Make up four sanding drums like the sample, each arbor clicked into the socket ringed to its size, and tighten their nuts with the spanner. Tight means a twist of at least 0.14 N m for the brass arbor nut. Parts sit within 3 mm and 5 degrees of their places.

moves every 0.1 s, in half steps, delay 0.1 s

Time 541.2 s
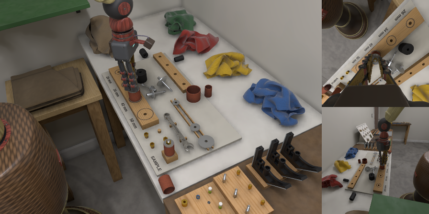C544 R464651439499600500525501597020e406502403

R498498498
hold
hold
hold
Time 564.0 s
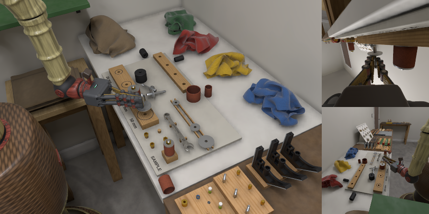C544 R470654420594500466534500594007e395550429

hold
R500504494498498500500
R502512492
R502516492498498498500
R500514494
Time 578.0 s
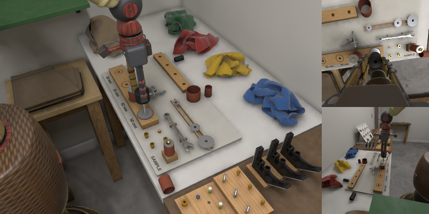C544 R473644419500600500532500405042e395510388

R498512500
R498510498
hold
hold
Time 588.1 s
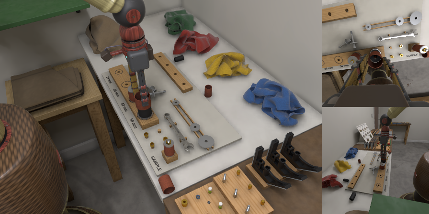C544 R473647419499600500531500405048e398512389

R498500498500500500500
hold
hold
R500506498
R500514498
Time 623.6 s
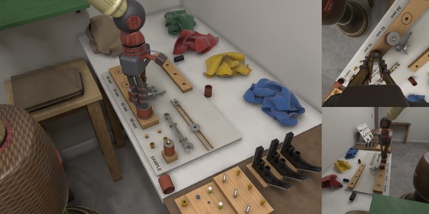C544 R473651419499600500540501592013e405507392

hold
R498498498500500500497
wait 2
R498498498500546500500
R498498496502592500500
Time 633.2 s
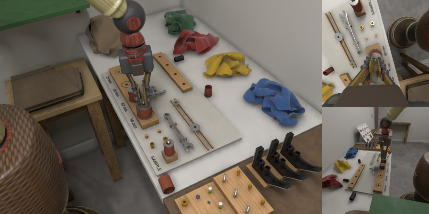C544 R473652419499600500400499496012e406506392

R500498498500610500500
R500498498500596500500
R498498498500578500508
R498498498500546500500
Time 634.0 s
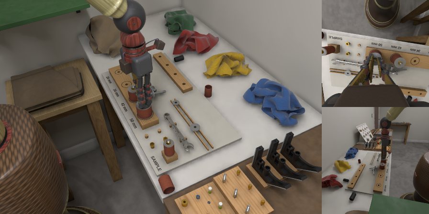C544 R473652419499600500441500581015e406506392

hold
hold
R500498498500454500500
R500498498500408500500
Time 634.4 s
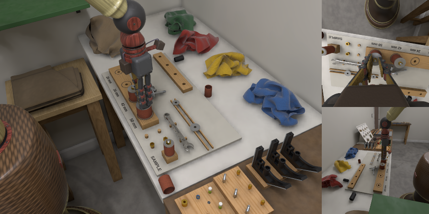C544 R473652419499600500431500573020e406506392

R498496498500390498500
R498496498500388498500
R498496498500388500500
R500496498500388500500
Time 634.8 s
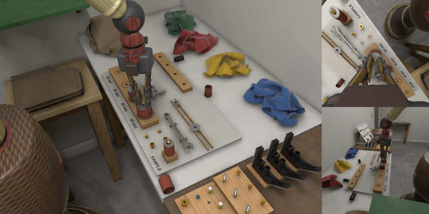C544 R473652419500600500400500510020e406506392

R500498498500388500500
R498498498500388500500
R498496498500388500500
R498496496500386500500
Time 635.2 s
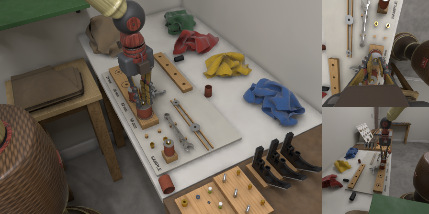C544 R473652419500600500433500426020e406506392

R500498496500386500500
R500498498500388500500
R500496498500388500500
R498496498500388500500
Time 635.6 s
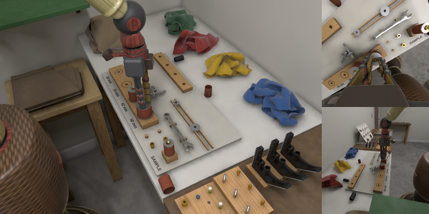C544 R473652419499600500509500400020e406506392

R498498498500388500500
R498498498500388500500
R500496498500388498500
R500496498500388498500
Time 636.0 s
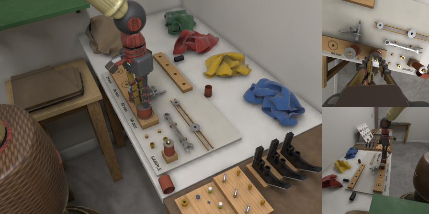C544 R473652419499600500573501432020e406506392

R498498498500388500500
R498498498500388500500
R500496498500388500500
R498496498500388500500
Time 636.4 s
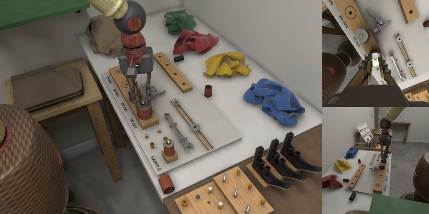C544 R473652419499600500600501507020e406506392

R498498498500388500500
R498498498500390498500
R500496498500404498500
R498496498500422500489
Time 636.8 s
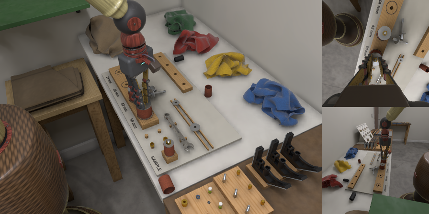C544 R473652419500600500558500582020e406506392

R498498498500454500500
hold
hold
R498496498
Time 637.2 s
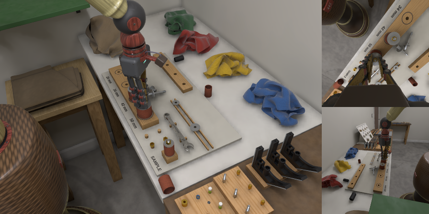C544 R473652419499600500540500592020e406506392

hold
hold
hold
hold
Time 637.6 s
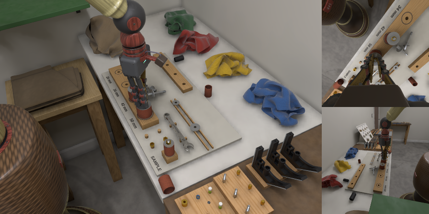C544 R473652419500600500540500592012e406506392

hold
R498496498500544500500
R498496498500586500500
R498496498500604500500
R498496498502606500500
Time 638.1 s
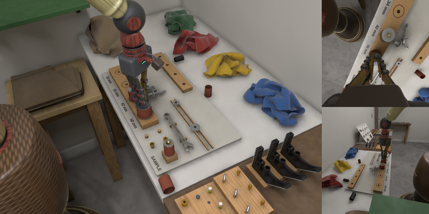C544 R473652419500600500573500569012e406506392

R498496498502606500500
R498496498500606502500
R498496498500606502500
R498496498500606500500
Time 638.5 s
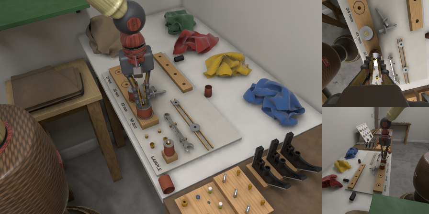C544 R473652419499600500600501497012e407506392

R498496498500606500500
R498496498502606500500
R498496498502606500500
R498496498500606500500
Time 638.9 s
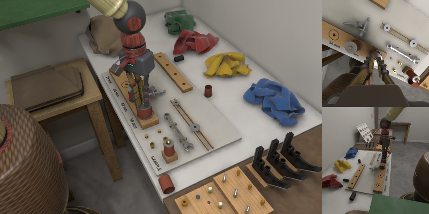C544 R473652419499600500576500435012e407505392

R498496498500606502500
R498496498502604500500
R498496498502592500500
R498496500500576500500
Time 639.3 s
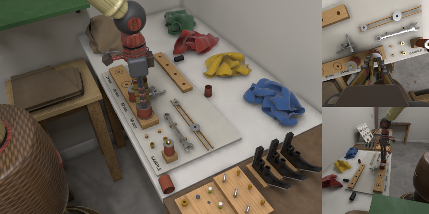C544 R473652419499600500509500400012e407505392

R498496500500560500500
R498496498500548500500
R498496498502542500500
R498496498502542500500
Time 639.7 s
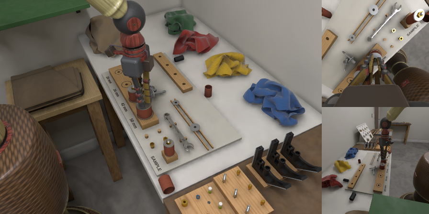C544 R473652419499600500462500407012e407505392

R498496498500542500500
R498496498500542500500
R498496498500542500500
R498496498500540500500
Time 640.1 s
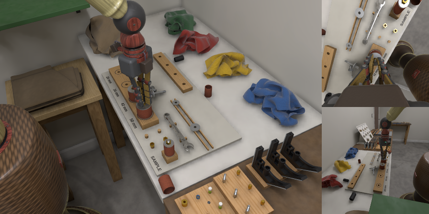C544 R473652419499600500436500424012e407505392

R500496498500530500500
R498496498500494500500
hold
hold
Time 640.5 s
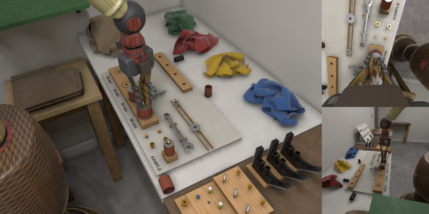C544 R473652419499600500426499433012e407505392

hold
hold
R498496498500500500513
hold
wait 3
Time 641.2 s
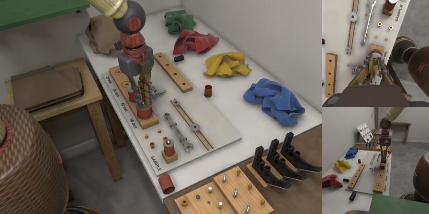C544 R473652419499600500426499432014e407505393

R500498498
hold
hold
hold
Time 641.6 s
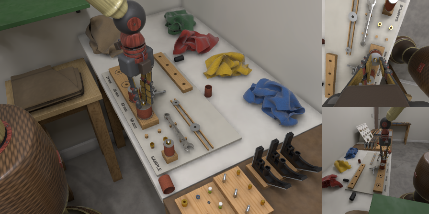C544 R473652419499600500426499432025e407505393

R498484498
R498470504500498498500
R496464534498498494500
R492468566496498488500
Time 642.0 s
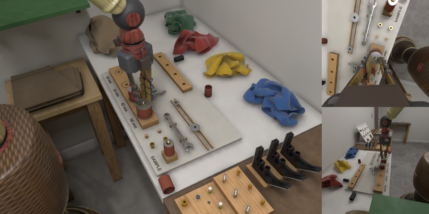C544 R473648420500600499427500432025e405504392

R489474592494496482500
R487482606492494480500
R487502608492494482500
R489522600494494482500
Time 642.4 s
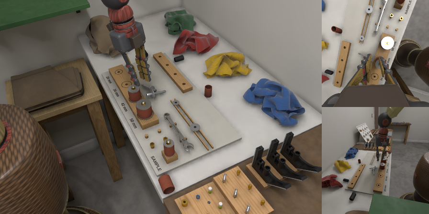C544 R471645443515599493430505429025e399504402

R494544582496496484500
R496556564498498488500
R494548540500498492500
R496530522
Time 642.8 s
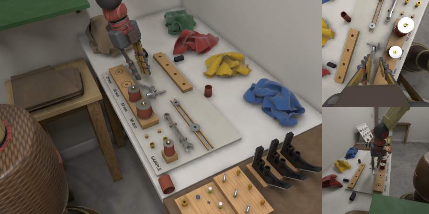C544 R470654457523597490432509427025e401510412

R498510506
hold
hold
hold
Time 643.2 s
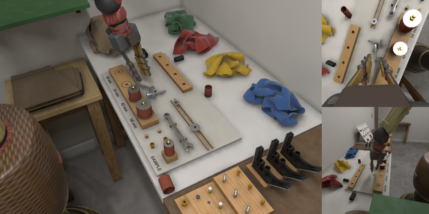C544 R470657459525597491432510427025e402512415

hold
R498498498
hold
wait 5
R502502496502500502491
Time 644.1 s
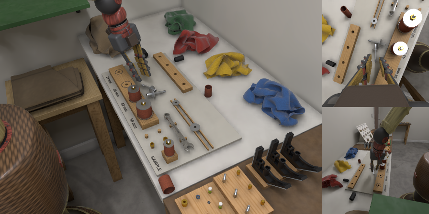C544 R470657459524597491432510427025e402512415

R506508494504500504500
R510520490506502506500
R512532488508504508500
R510536492
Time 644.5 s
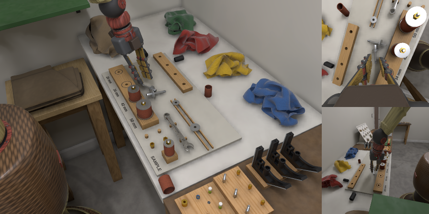C544 R471661458521598494431510428025e405513415

R508534494
R504524498
R500516496
hold
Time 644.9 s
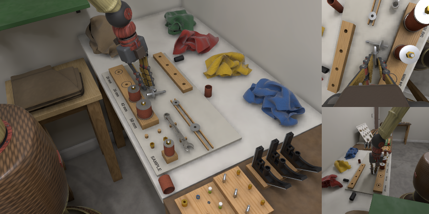C544 R473668458519598495430510429016e409518417

hold
R500496498
R500498498502500500485
hold
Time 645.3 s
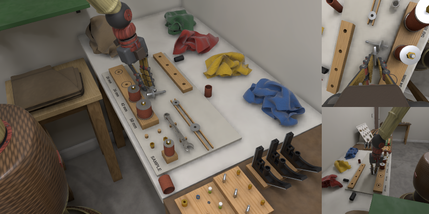C544 R473669458519598495431510429016e410518417

hold
hold
hold
hold
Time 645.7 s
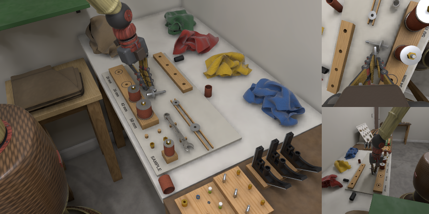C544 R473669458519598496431511429007e410518417

hold
hold
hold
hold
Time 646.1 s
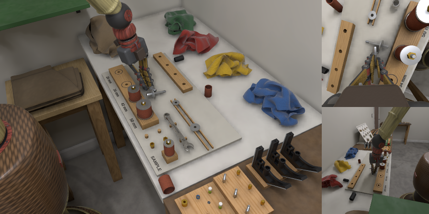C544 R473669458519598496431511429007e410518417

R498482498
R498468496498498500500
R498450496494490502500
R494444494486482504500
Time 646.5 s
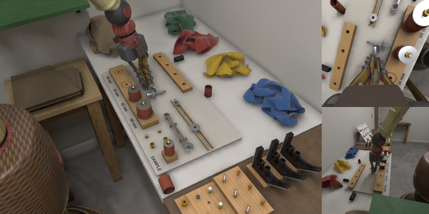C544 R473665457519598495432510428006e409516416

R494454494478470506500
R492474490470460508500
R492484490466454510500
R490486490466454510500
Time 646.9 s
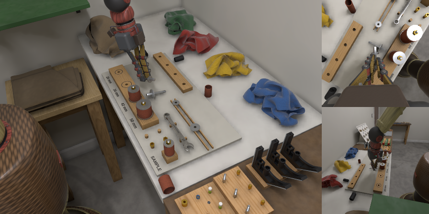C544 R471657456517597483451493413006e406513417

R492482490466456508500
R490484488466456508500
R490482490466454508500
R490484490466454510500
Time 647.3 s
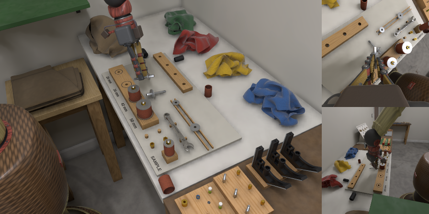C544 R470654455520592465484468407006e406515423

R492484490466456510500
R492484490464456508500
R492482490464456508500
R490484490464458508500
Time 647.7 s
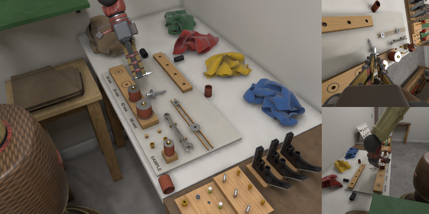C544 R468651453529581449521442421006e404518430

R492486490464458508500
R492488490464456508500
R492490488464456508500
R492490490464458508500
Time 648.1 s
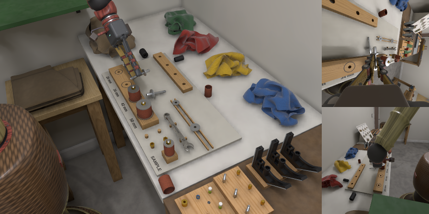C544 R467649451543568441546427450006e400520435

R492492492462458508500
R492492492462458506500
R490494490462458506500
R490494490462460504500
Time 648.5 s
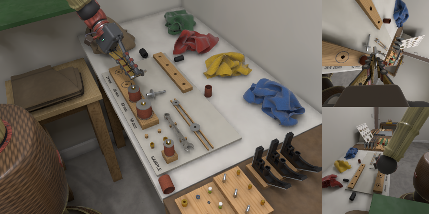C544 R465648450556556439559421483006e398522438

R490498492462460504500
R490498494460460504500
R490498500460460502500
R484500506460460500500
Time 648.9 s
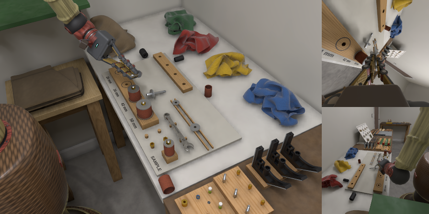C544 R463648449574539446560426530006e393526444

R478502518460460500500
R474502528460460500500
R472502534460460498500
R472502536460460496500
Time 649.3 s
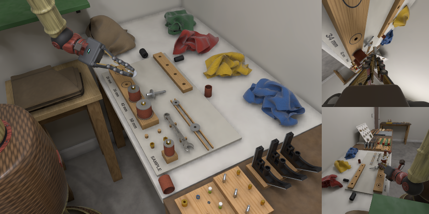C544 R459649454587526459548438562006e388530448

R470502538460460494500
R468502542460460494500
R464502544460460492500
R464502546462460492500
